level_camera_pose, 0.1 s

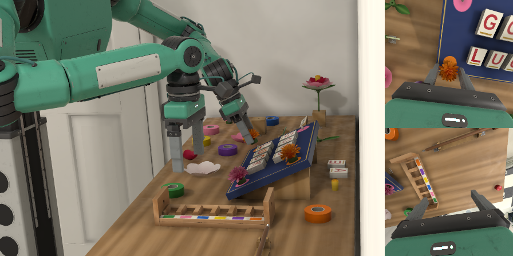R -37 381 1242, -1 100 -1, -34 -1 -94, 110. L 131 502 1788, 40 91 -10, -24 0 -97, 50. Base. Camera 578, -2 25 97, 100 8 0
R491595561499600499466499406110 L533625697540591490476500403050 B500500500

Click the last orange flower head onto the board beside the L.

L533626697540591490476500403049
